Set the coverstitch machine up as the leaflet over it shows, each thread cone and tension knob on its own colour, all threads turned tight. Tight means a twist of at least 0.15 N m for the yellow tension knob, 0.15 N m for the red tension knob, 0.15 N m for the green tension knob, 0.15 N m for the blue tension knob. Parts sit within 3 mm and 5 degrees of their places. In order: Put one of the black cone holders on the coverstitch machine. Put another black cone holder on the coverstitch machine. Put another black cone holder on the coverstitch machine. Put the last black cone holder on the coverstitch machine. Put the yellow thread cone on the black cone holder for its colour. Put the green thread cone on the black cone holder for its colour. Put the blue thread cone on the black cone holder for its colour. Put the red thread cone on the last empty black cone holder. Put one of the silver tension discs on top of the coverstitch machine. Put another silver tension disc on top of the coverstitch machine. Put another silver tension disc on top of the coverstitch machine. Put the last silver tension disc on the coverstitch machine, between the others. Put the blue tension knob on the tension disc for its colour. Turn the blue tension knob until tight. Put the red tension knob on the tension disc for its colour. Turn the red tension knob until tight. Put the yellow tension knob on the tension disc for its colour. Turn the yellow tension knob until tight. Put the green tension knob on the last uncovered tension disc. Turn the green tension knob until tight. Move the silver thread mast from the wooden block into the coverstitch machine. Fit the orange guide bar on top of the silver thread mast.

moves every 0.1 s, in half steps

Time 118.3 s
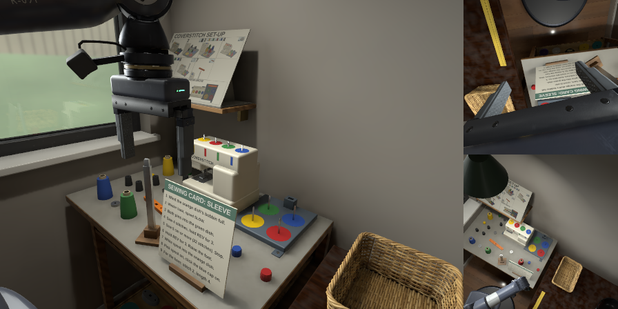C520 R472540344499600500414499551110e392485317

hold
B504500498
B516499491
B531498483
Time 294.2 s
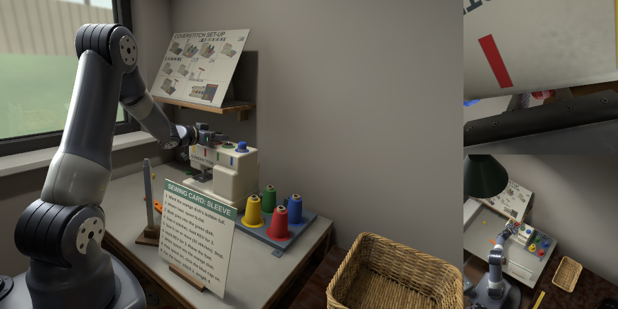C520 R497568486578516561438500579036e437497394

R501498516
R475498496
R463498476
R457498467
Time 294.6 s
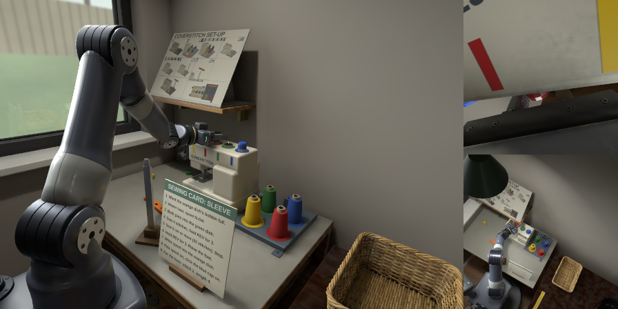C520 R495568487578516561439500579035e436496394

R460498467
R479498471
R503498480
R526500500
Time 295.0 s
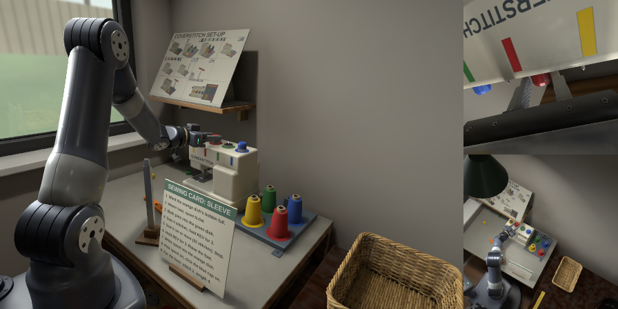C520 R491567481578516561438500579035e434494390

R538500519
R546500528
R545498527
R526498522
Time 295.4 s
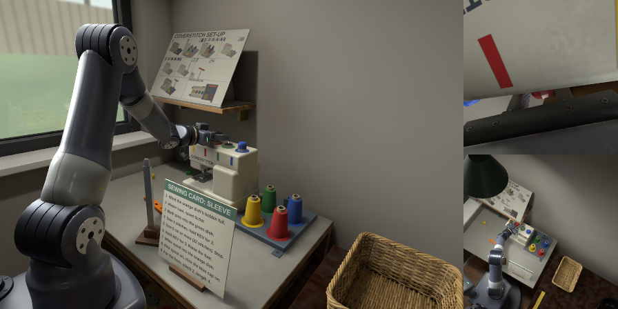C520 R497567487578516561438500579036e437497394

R499498514
R477498497
R463498476
R457498467
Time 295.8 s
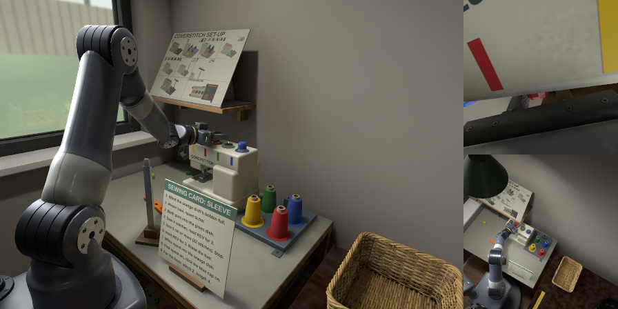C520 R495567487578516561439500579035e436496394

R460498467
R479500471
R503498480
R526498500
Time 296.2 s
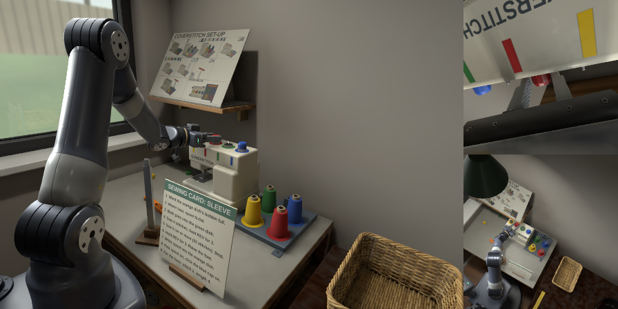C520 R490568482578516561438500579035e434494390

R538498519
R546498528
R545498527
R524498521
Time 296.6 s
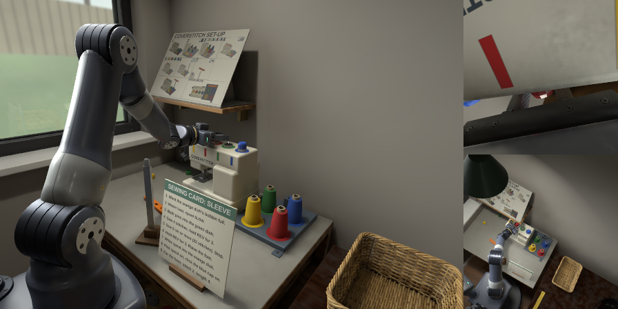C520 R498568487578516561438500579036e437497394

R501498516
R478498496
R463498476
R456498466
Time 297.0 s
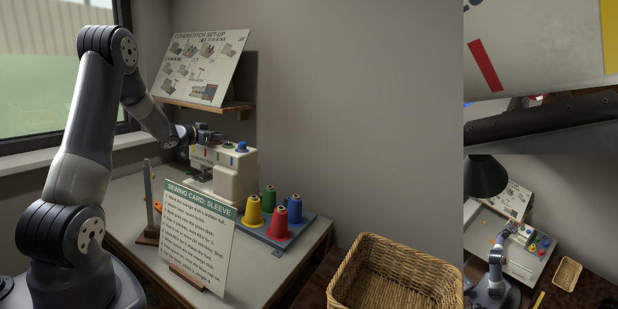C520 R496568487578516561439500579035e436496394

R458498466
R479498471
R503498480
R527498501
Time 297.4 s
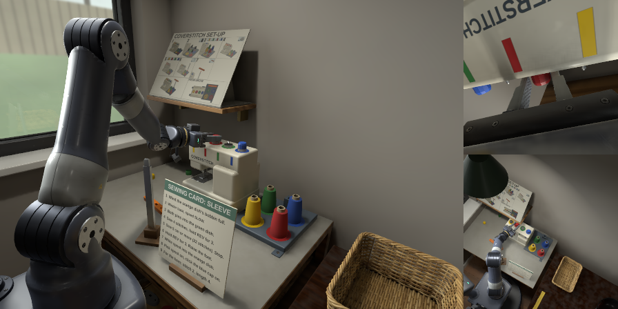C520 R490567482578516561438500579035e434494390

R537498518
R527500518
R510500510
R502498504
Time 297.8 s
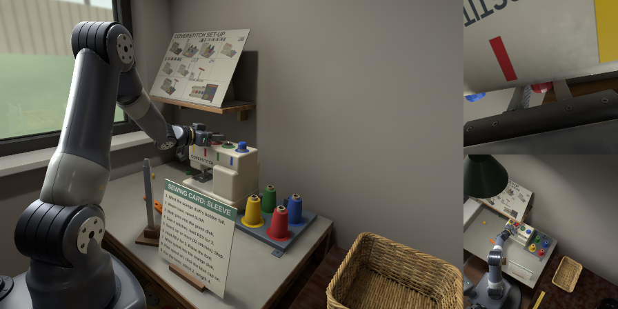C520 R495567485578516561438500579035e436496393

R500498500
hold
hold
R501498498500500500482
hold
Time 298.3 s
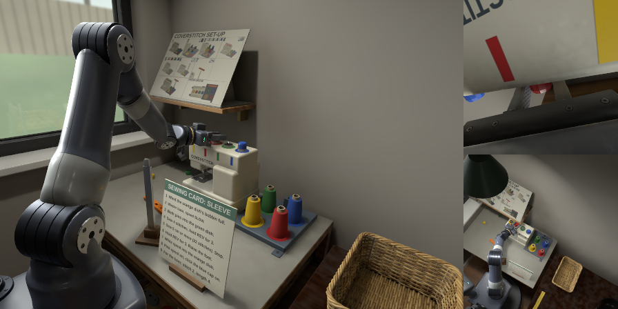C520 R495567485578516561438500579030e436496393

hold
hold
R501498496500508500500
R503498492500520500500
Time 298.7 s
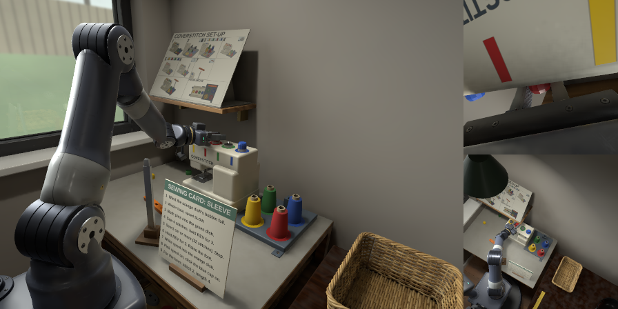C520 R495567485580516558442500581029e435496394

R503500492500522500500
R502500494500514500500
hold
hold
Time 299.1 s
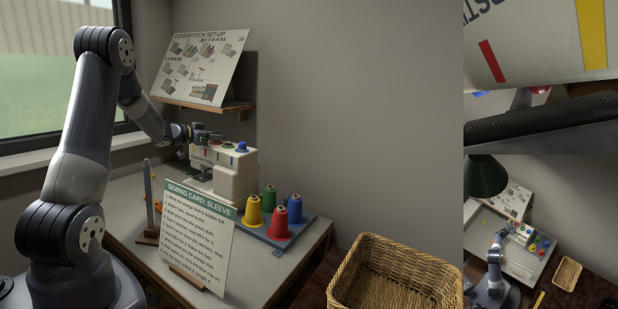C520 R495567485584516551448500586029e434497396

R502498494500514500500
R505498491502524501500
R503500492502518501500
hold
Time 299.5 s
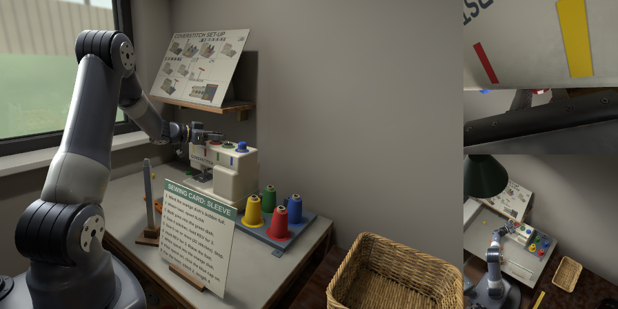C520 R496567484589516542458500591029e433499399

R501500496500502500500
hold
R501500496500502500517
hold
hold
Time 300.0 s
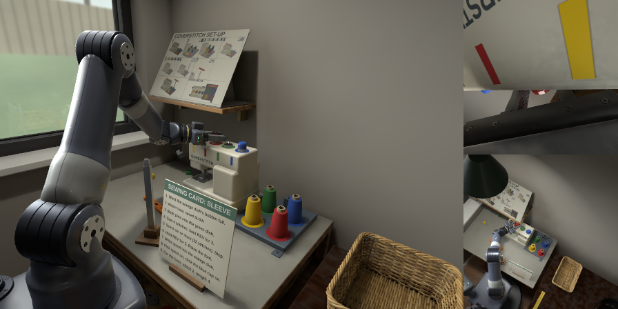C520 R496568484590516541459500591039e433499399

hold
R495496496
R477492487
R456486479
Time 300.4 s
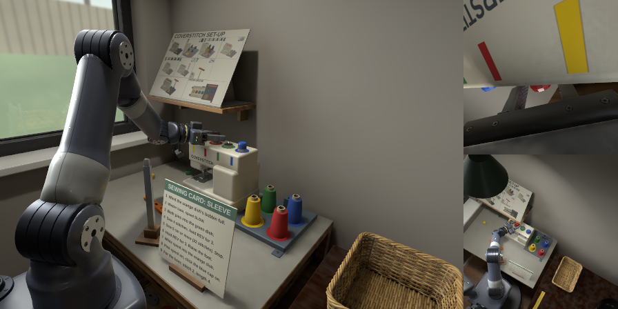C520 R494567483590516541459500591046e432498398

R435482476502498501500
R420480479502496504500
R413488491500496507500
R411498507498494509500
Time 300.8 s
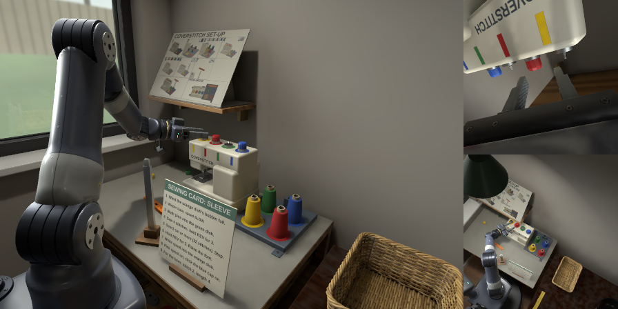C520 R477564479588518543457499590046e426495392

R409512523496490512500
R410522532495488514500
R415536538492488514500
R419546543489488514500
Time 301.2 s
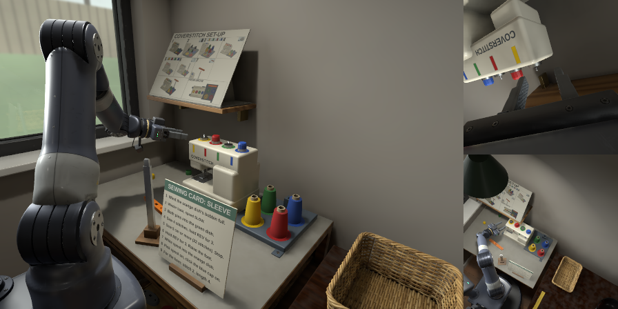C520 R457569486583528549450498586046e419496394

R426552547489486514500
R429554549489486514500
R433558552489486514500
R433560554489484514500
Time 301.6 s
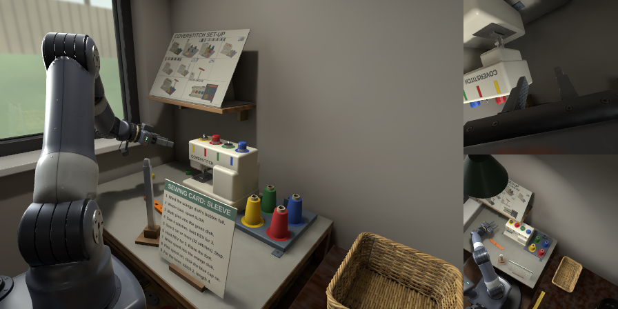C520 R441581497574541553442500581046e413502402

R434560553490484513500
R435560551489484511500
R438562551489484511500
R440564552490484513500
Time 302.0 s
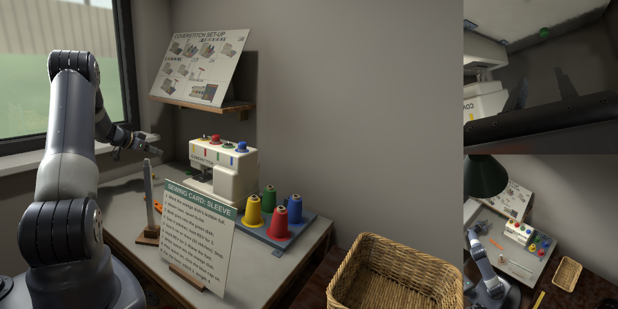C520 R426595509563552557433501574046e408510412

R443566552491486511500
R447568550491486508500
R457572543492486507500
R470572535495490506500
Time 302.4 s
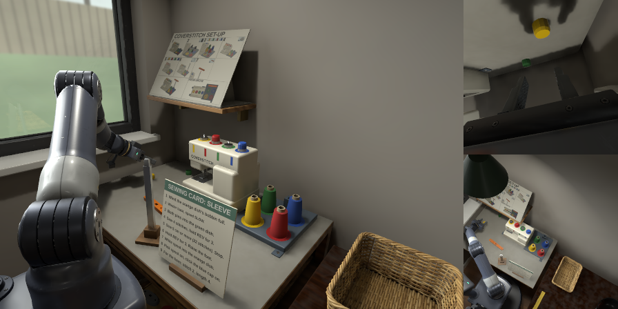C520 R415611520554560560425501566046e404522421

R488564526498494506500
R502548514
R505526504
hold
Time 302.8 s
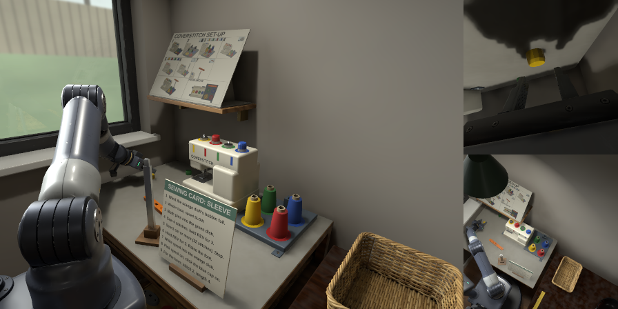C520 R413622524551562560424500565046e403530426

hold
hold
R501498498
R501502498
R504524501
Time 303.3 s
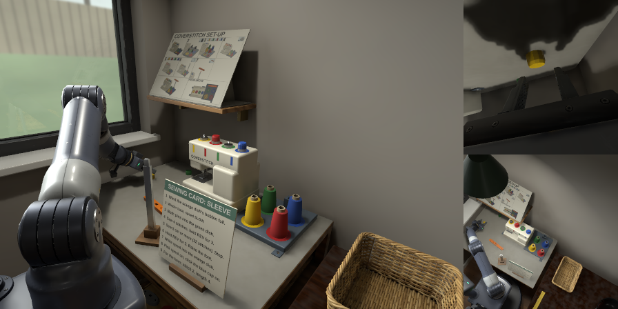C520 R413623524551562560424500565046e403530426

R506544502
R506536502
R503518500
hold
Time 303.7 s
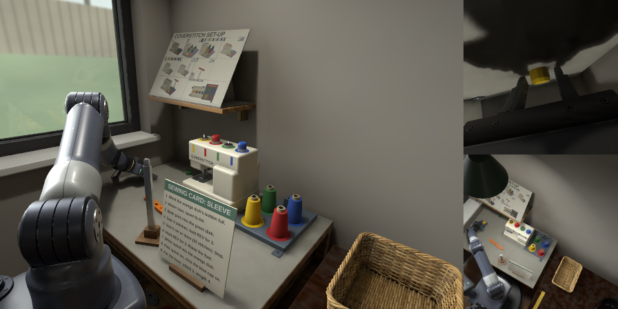C520 R414630524551562560424500565046e403535429

hold
R501498498
hold
R501498498500500500477
hold
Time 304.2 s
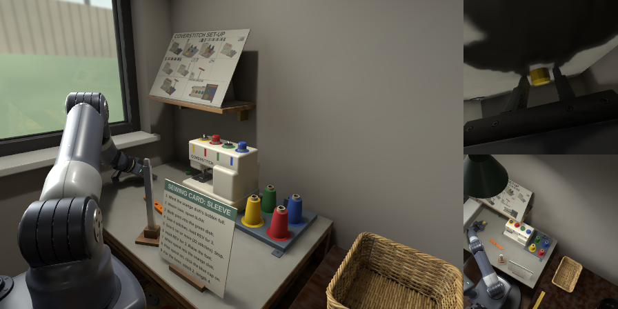C520 R414630525551562560424500565036e403535429

hold
hold
R500494497
R499472492
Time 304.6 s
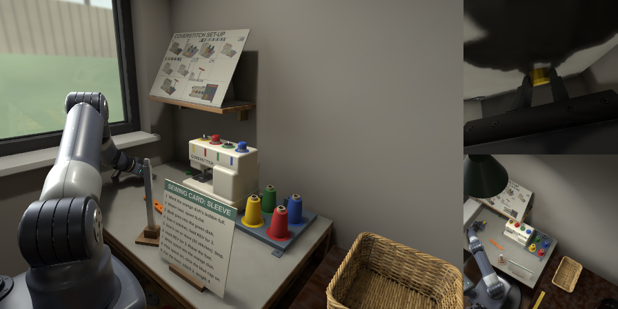C520 R414629524551562560424500565029e403535429

R501446483
R514424475498500499500
R530414470496500499500
R547412465
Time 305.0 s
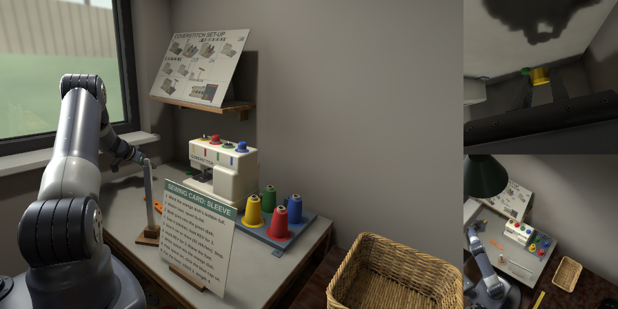C520 R419612519551563559423501564029e406523422

R555414461497500500500
R562418462497498500500
R564422463498498499500
R568422461498500499500
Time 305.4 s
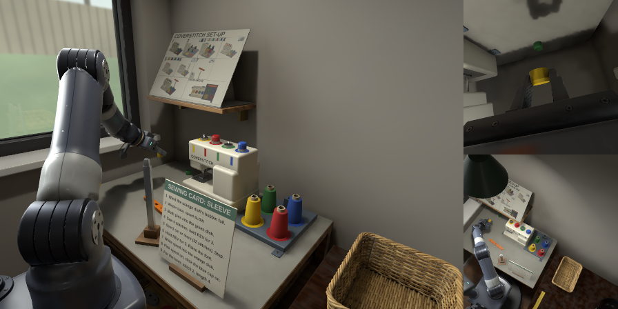C520 R432595511550563559423502563029e414508411

R568422461498500499500
R568422461
R570424461500500497500
R570426461
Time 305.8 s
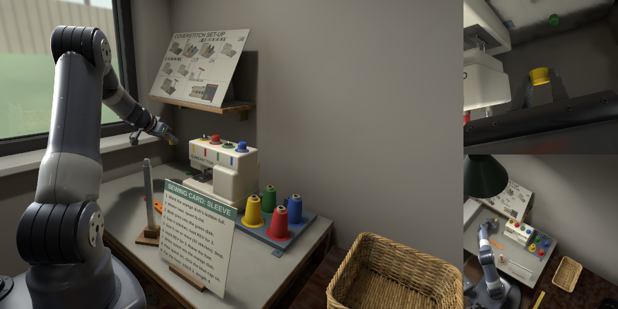C520 R445580504550563559422503563029e422498397

R573428461501502498500
R578432461501502498500
R582438462501502498500
R581456467503502500500
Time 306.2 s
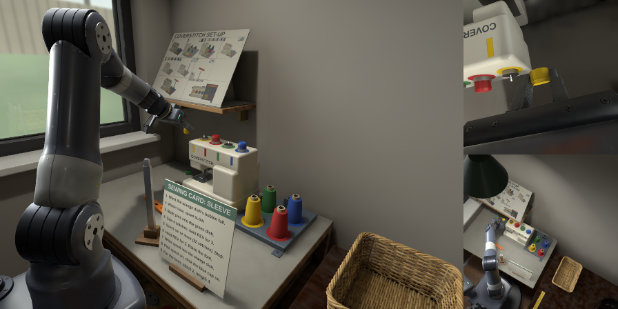C520 R464564496551562559423503564029e428491385

R582472472504502501500
R572492482503502502500
R556506490
R532508494502500501500
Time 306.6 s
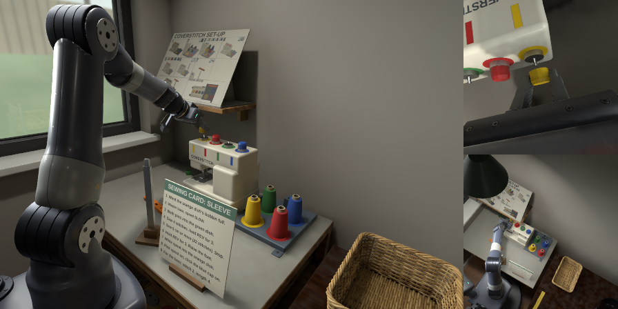C520 R477563493551562560423501564029e432490382

R510502497
hold
hold
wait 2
R501502498
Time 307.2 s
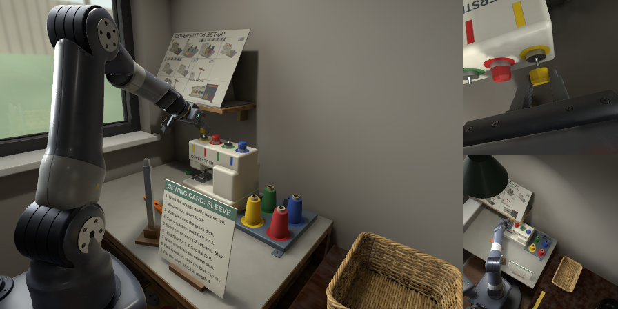C520 R478563493551561560423500564029e432490382

R500508500502500501500
R500512500
R501512498
R501510498
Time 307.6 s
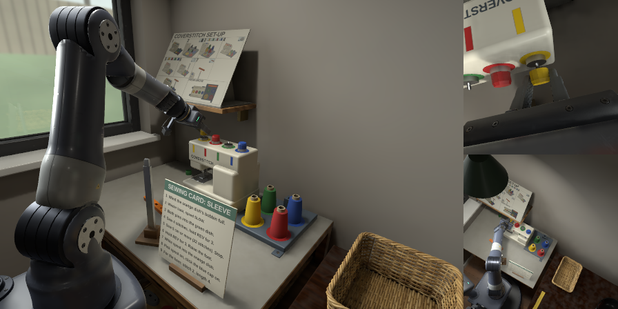C520 R478566493550561561423499564029e433491383

R500510497
R500508497
R501504498500502500500
R501502498500516500500
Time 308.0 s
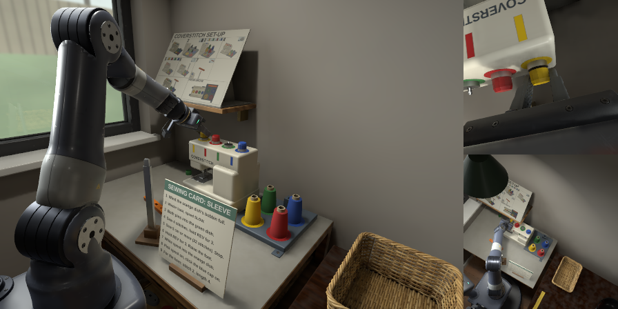C520 R478567493551561561424499565029e433491384

R502500497502530501500
R502500497502536501500
R502500497502536501500
R502500497502536501500
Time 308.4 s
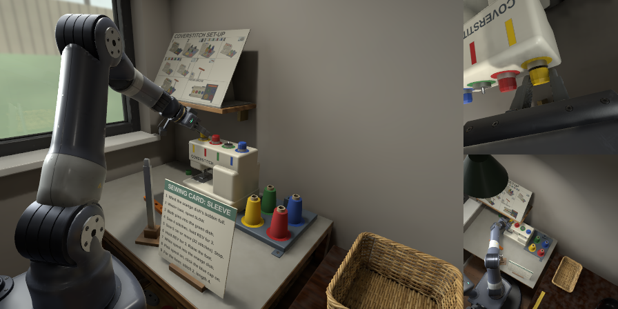C520 R479568492562561548439499579029e431493389

R502500497502534501500
R501500498502522501500
R501500498
hold
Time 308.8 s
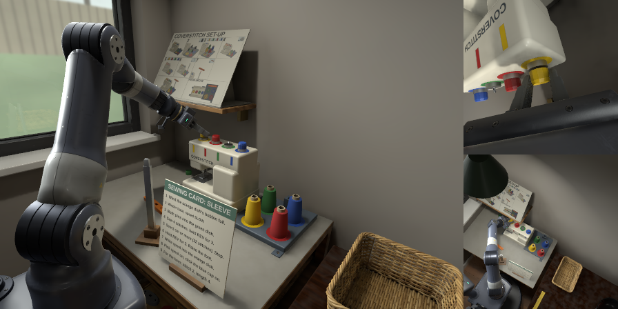C520 R479568492571561535456500590029e430496394

hold
R501500498502500501510
R501500498502500501506
hold
hold
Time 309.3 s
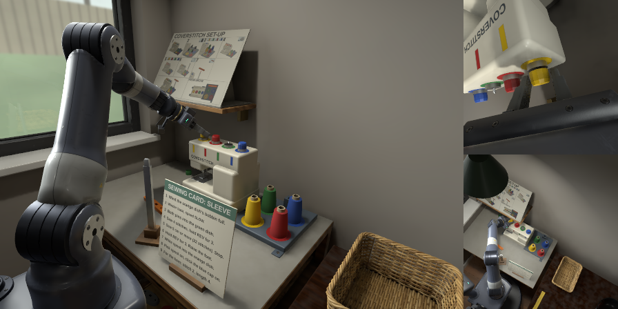C520 R479568492571562535456499590035e430496394

R501498498503502492500
R500498497507504480500
R498498496512504471500
R500496497514504468500
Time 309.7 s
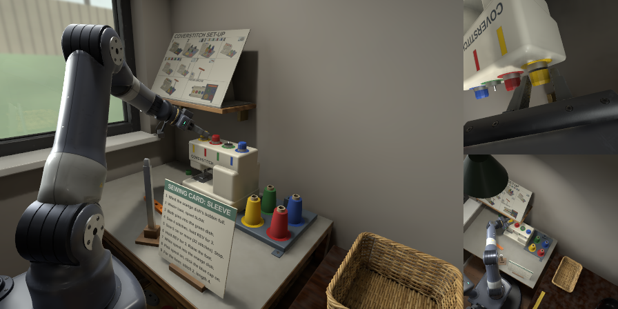C520 R479568492578550536458500591035e428497396

R500496497513504470500
R500498497513504470500
R498496496513504470500
R498498496513506470500
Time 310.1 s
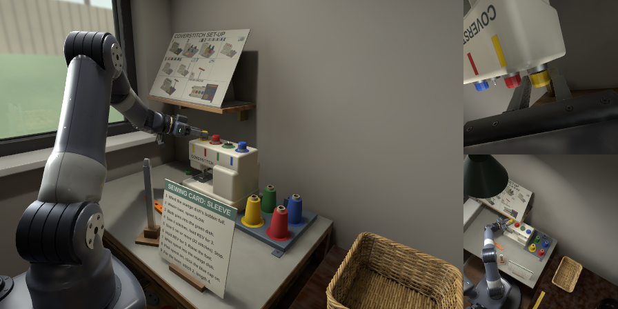C520 R479567492589527538461501592035e426500401

R498498499511504476500
hold
hold
R501498496
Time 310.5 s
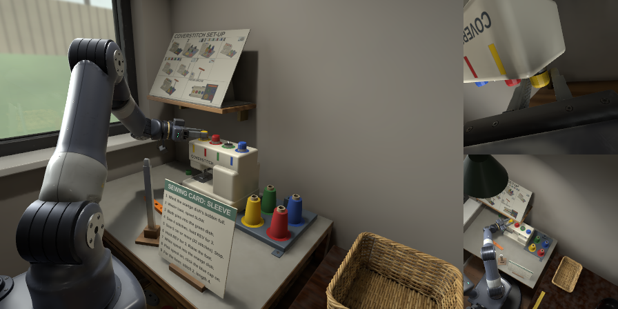C520 R478567492592516537462500593035e425503405

hold
R502498494
R504498488
R517500491
R535500504
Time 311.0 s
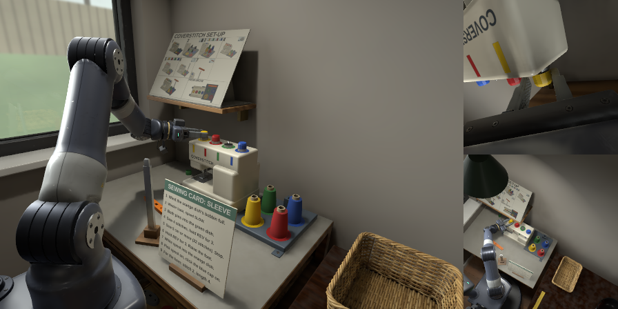C520 R479567491591516537462500593036e426502404

R550500511
R555500514
R542498515
R519498515
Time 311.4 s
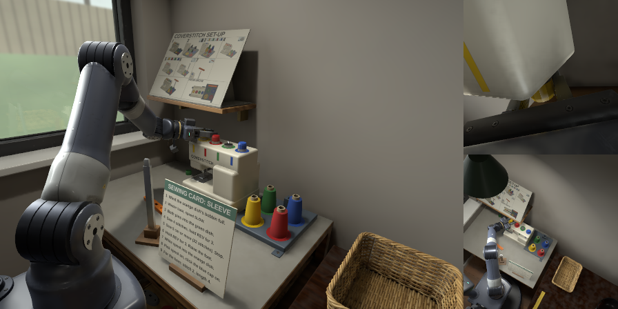C520 R488567495591516537462500593035e430504407

R491498508
R466498494
R453498482
R449498478
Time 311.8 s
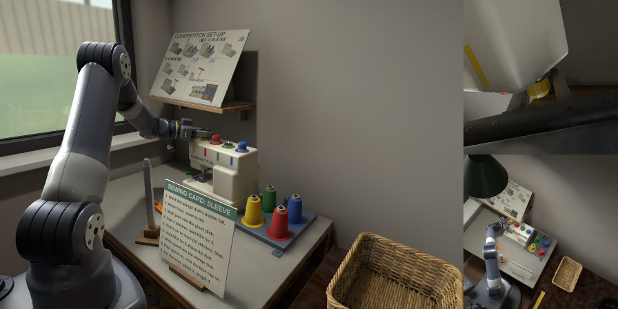C520 R483567494592516537463500593035e428504407

R461500478
R486500479
R514498485
R537498501
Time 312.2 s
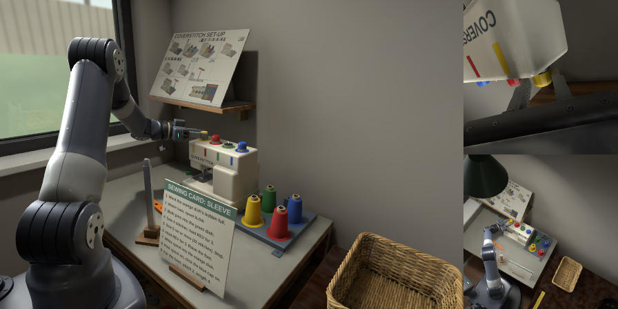C520 R479567491591516537462500593036e426502404

R550498511
R553498513
R542498515501502498500
R519498515
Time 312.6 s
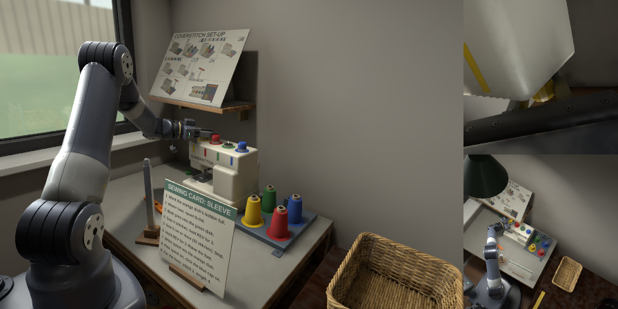C520 R488568494591516537462500593036e430504407

R491498508
R465496496
R453498482
R449498478
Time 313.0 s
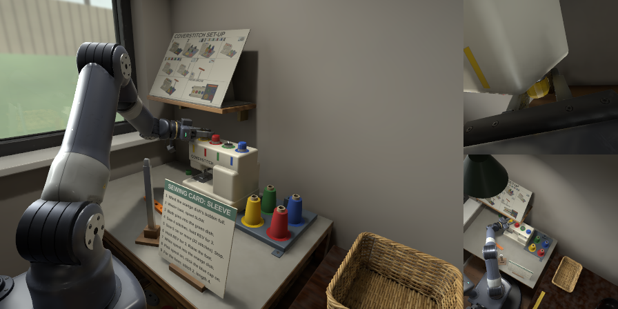C520 R483568494592515537463500593035e428504407

R461498478
R484498478
R512498484
R537498501
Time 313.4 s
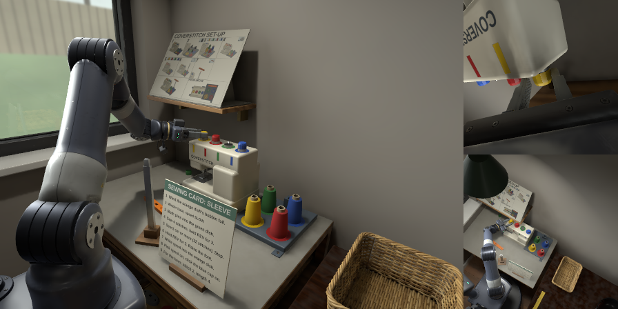C520 R479567491591515537462500593036e426502405

R551498512
R555498514
R542498515
R519498515
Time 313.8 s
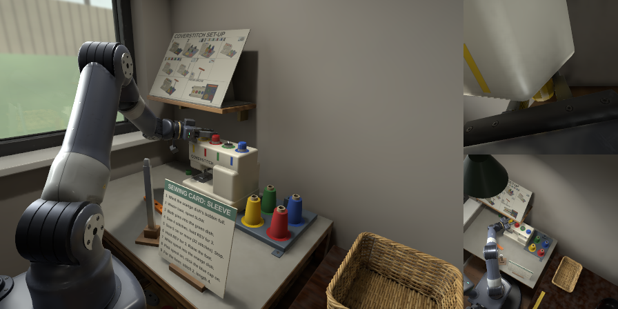C520 R488568495592516537463500593035e430504407

R491498508
R465498496
R453498482
R449498478
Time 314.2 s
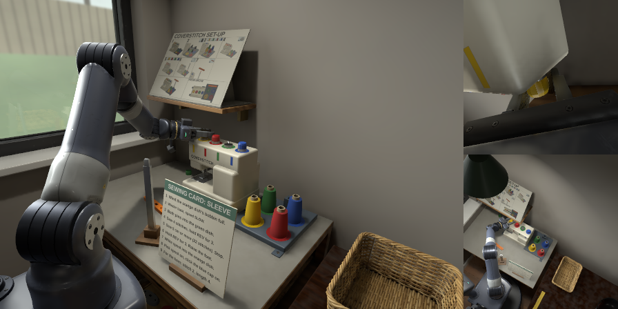C520 R483567494592515537463500593035e428504407

R461498478
R486498479
R514500485
R537498501
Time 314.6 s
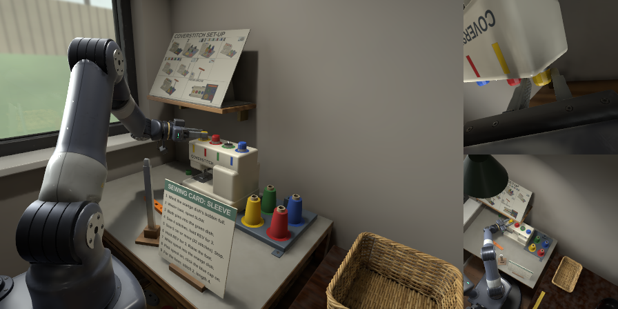C520 R479567491592515537462500593036e426502405

R550500511
R555498514
R542498515
R518498516
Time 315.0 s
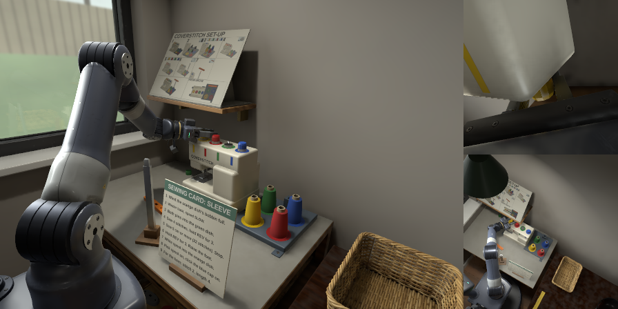C520 R488567495592516537463500593035e430504407

R491498508
R466498494
R453498482
R449498478
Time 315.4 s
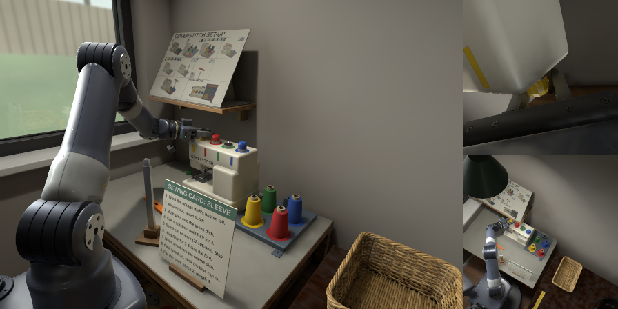C520 R484567494592515537463500593036e428504407

R461500478
R484498478
R514498485
R537498501
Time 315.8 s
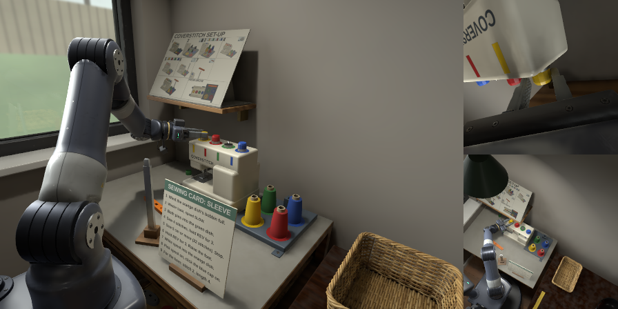C520 R479567491592515537462500593036e426502405

R538500509
R524500508
R508500506
hold
